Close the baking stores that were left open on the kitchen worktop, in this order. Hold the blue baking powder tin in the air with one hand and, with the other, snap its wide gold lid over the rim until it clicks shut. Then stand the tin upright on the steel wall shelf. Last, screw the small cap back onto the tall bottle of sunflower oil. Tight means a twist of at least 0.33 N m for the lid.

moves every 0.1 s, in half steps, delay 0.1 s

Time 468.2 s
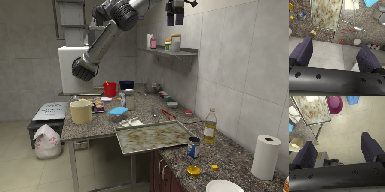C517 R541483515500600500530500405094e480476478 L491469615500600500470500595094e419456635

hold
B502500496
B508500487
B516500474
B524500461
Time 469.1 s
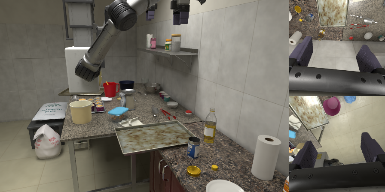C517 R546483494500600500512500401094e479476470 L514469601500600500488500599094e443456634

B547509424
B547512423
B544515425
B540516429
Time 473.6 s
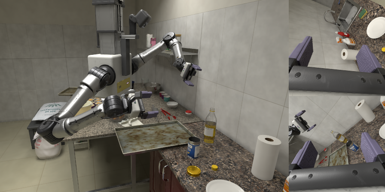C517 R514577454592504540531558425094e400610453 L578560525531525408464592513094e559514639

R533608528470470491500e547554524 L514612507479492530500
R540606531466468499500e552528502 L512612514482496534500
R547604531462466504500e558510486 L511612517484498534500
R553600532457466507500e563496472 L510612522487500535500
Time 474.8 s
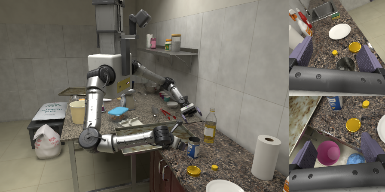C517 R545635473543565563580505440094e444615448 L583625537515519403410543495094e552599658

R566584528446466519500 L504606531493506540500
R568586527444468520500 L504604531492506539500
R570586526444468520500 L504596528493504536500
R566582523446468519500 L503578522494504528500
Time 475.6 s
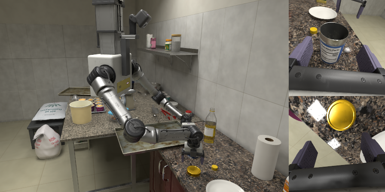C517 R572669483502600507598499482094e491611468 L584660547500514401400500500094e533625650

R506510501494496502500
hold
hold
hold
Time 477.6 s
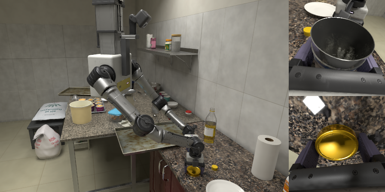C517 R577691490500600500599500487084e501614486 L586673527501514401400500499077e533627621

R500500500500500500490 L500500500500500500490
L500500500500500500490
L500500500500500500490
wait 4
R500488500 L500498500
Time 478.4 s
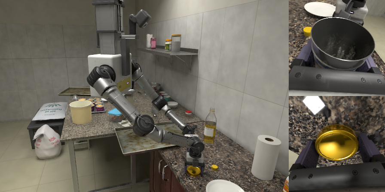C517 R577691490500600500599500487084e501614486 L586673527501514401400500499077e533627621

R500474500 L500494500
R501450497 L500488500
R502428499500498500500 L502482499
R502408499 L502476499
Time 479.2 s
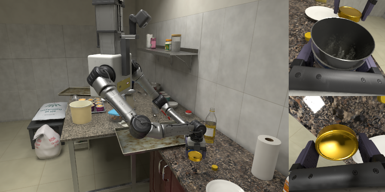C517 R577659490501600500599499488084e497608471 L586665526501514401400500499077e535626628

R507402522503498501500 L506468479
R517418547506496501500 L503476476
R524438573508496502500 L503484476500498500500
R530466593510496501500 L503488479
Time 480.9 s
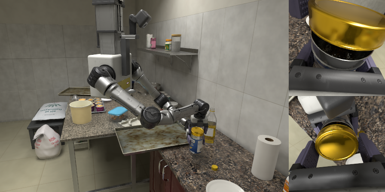C517 R587643522500599512600501494084e510603488 L587658519502514401400500498077e538624624

R502506506
R501502509e503496501
R502502506
R501504502
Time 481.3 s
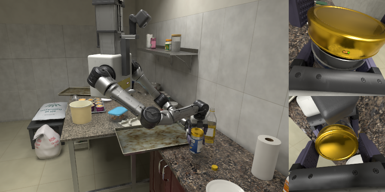C517 R587644524500599512600501494084e511603489 L587658519502514401400500498077e538624624

R501506502496506501500
R499506503488512501500
R500504500484518501500
R499506498485522503500
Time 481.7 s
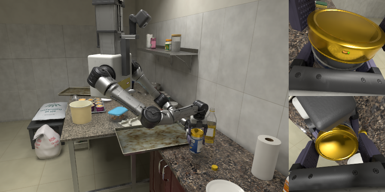C517 R587645524501600506599500488084e511603489 L587658519502514401400500498077e537624624

R501510497491526504500
R499512498497526502500
R499508498500516500500
R499504498
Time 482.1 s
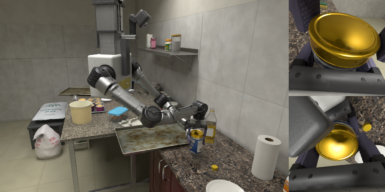C517 R587647524500600501595501470084e512603492 L587658519502514401400500498077e538624624

hold
hold
R500502500498500501510
hold
R500500500500500500500
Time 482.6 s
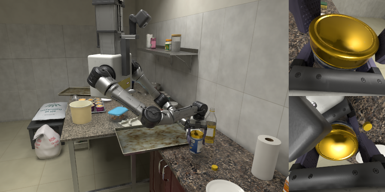C517 R587647523499600500595501470084e512603492 L587658519502514401400500498077e538624624

hold
hold
hold
R500498500
R500486500505506504500 L500498500500498500500
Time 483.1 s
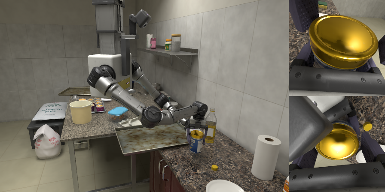C517 R587647523500600501595501470094e511604492 L587658519502514401400500498077e538624624

R502474499510512508500 L500498500500496500500
R503468498514520510500 L502500499500494500500
R501472494516524513460 L503500501500494500500
R501482490520526516500 L502498499500492500500
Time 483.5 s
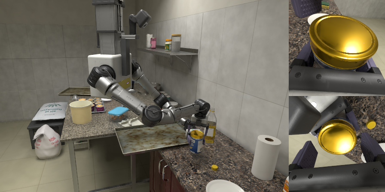C517 R587642523493599510590511458094e513601492 L587658519505514401400500494077e537625625

R501492487520528516500 L502498499500492500500
R501496487518528517500 L502498499500492500500
R502496489518528517500 L503498501500492500500
R504498488518528517500 L503498501500492500500
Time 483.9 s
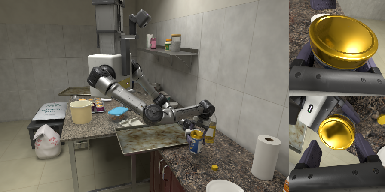C517 R587640521485596524579526445068e514601492 L587658519511514402401500489077e536626626

R504498488518528517500 L500500500498494501500
R502498489519526518500 L500500500498492501500
R503500491519526518500 L502498499500492500500
R504502492518528517500 L503496501500492500500
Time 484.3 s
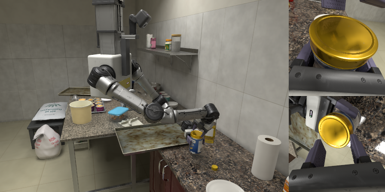C517 R587640518480589541563544436054e515599494 L588658519516514402401499483077e534627627

R504502492517528518500 L503498501500492500500
R503506493517526518500 L500500500500492500500
R502510496517526518500 L500500500500494500500
R503518501517528518500 L502498499500494500500
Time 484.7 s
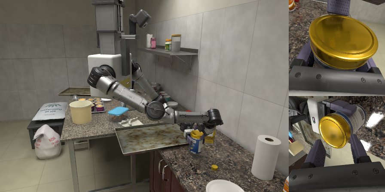C517 R588641517478579558539561432054e517595495 L588658519522514404403499478077e533628628

R502524503515528519500 L503498501500492500500
R502522503513522516500 L502498499499494498500
R501518504509516511500 L500500500499496498500
R499512513504508507500 L500498500500498500500
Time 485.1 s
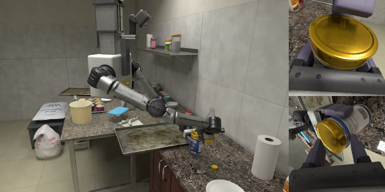C517 R588645517480571568522571433054e519593498 L588658519526514404404500474077e532629628

R496510519501502502496
R496510522497500499500
R492514524497500499500
R492516524493500497500
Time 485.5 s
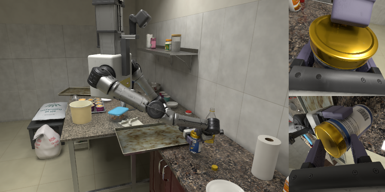C517 R588648520481572567519570431051e517597498 L588658520527514405404500473077e531629629

R493518526491498497496
R495518525489498498500
R495520525488498496500
R493524522485500496500 L503488479
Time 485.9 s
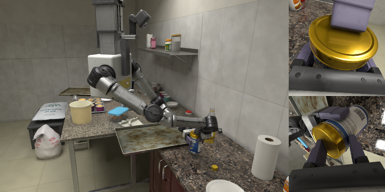C517 R588649522483578561521563425049e515601497 L588660522527513405404500472077e530630630

R492526520485500496500
R492526520486498497500
R493524519489498498505
R498512511501500502500
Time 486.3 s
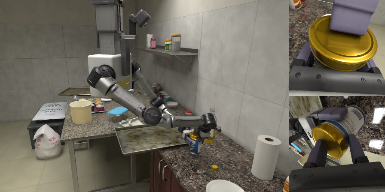C517 R587650522486584552523554419049e513604497 L588661522528513405404500472077e529631629

R498498501516500506500
R501482494526498507500
R502472496528498506500
R501474497519500504500
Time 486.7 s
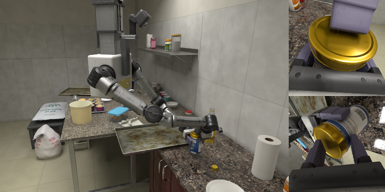C517 R588647520482575563521566427055e515600497 L588658520527514405404500473077e531629629

R500480500511500502500
hold
hold
hold
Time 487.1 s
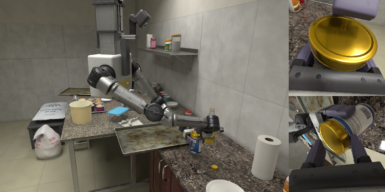C517 R588645520482572567520569430054e516599496 L588658519527513405404500473077e531629628

R503500491
R508498476
R514488452494500499500
R517480438489500498500
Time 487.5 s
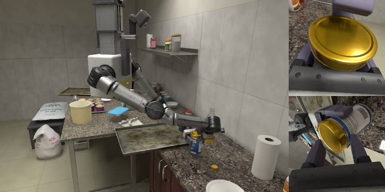C517 R589644516482572567520569431054e517596496 L588658519527514405404500473077e532629628

R513484448481500496500
R506492470474500493500
R499502484470500491500 L501496504
R498502487467500490500 L503488508500498500500
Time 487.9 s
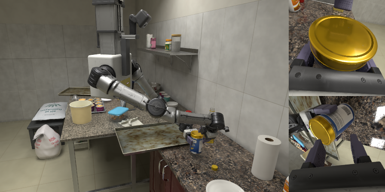C517 R591642507485584552523554419054e517594492 L588658519527514405404500473077e532629628

R500502486465500490500e478524474 L511472517500494500500
R501502487462500489500 L518452531500492500500
R499504488462500489500 L524436544500490500500
R501502490463500491500 L527424552500490500500
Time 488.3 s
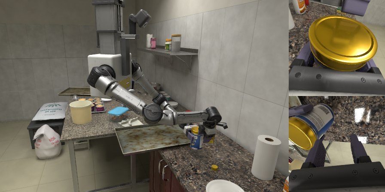C517 R591642504493596527526528408054e513598487 L591649525532514406405500467077e537624638

R501500487465500490500 L529416555500488500500
R500500486467500490500 L529412555500488500500
R498500489471500493500 L530414557500486500500
R498500494479500494500 L530414557500486500500e540422560
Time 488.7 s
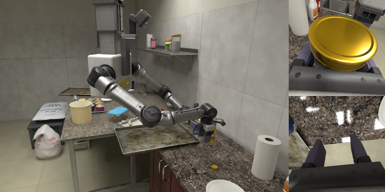C517 R591642502499600506527506404054e511600485 L596634535540514409408500460077e546613649

R499500496488500496500 L530414557500488500500e532422556
R501500497494500499500 L529414555500488500500e527420552
L530414557500486500500e522420551
L530414557503486501500e515422548
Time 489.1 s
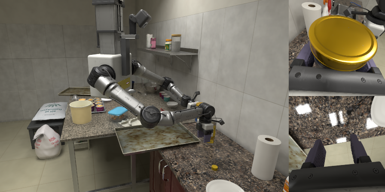C517 R591642501501600498527497404054e510601485 L603614549550515414414500450077e554591665

L530414557502488499500e509422547
L529414555500488500500e505422544
L530414557500486500500e500428543
L530412557500486500500e496426541
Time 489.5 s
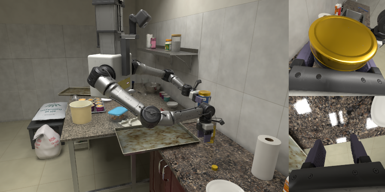C517 R591643501501600498527498404054e510600485 L609598560557516419418500443077e555579672

L528416553500488500500
L526424550500488500500
L520438542500490500500
L516456528500494500500
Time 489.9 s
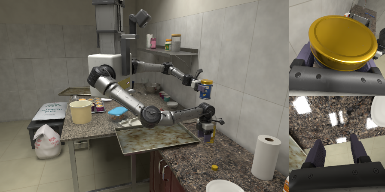C517 R591642501501600498527498404054e510600485 L615580572564516425424500435077e553562681

L510474515500496500500
hold
hold
L500500500
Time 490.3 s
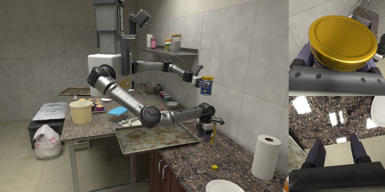C517 R590642501501600498527498404054e510600485 L616577574566516426425500433077e552559682

hold
B499499503
B494495512
R500500500 B486490527
B478485543
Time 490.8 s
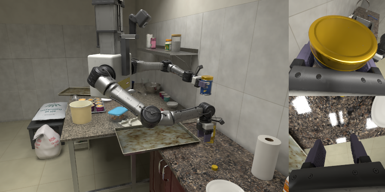C517 R591642502501600498528498404054e511600485 L615576576567516427426500432077e550559683

B471480556
B466478565
B462478571
B460480572
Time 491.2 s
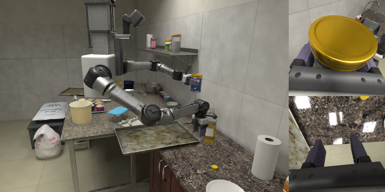C517 R586642525501600498545498411054e511600495 L597577601579516440440500420077e508559697

B460482569
B464486562
B470491552
B478494538
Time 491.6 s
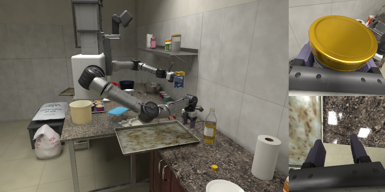C517 R576643548501600498560498420054e508600504 L573577626588516455455500411077e475559704

B487497522
hold
hold
hold
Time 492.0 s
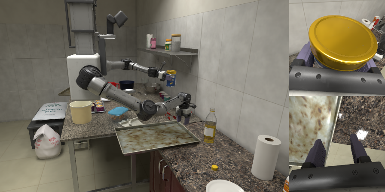C517 R571643559502600498566498425054e506600510 L562577636591516462461500408077e459560706

hold
hold
hold
hold
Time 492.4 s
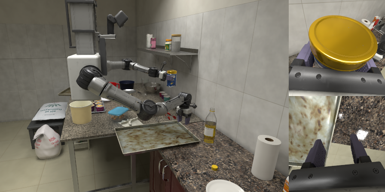C517 R572642559502600498566498425054e506600510 L563577636591516462461500408077e459560706

hold
L498490508500496500500
L494478521500490500500
L489458538500482500500
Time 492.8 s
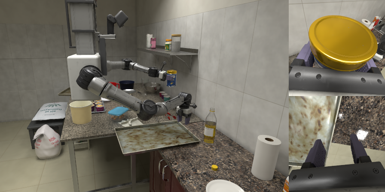C517 R572642559502600498566498425054e506600510 L563576636591516463462500407077e459559706

L486440555500474500500
L482428567500466500500
L479422574500462500500
L478418575500462500500
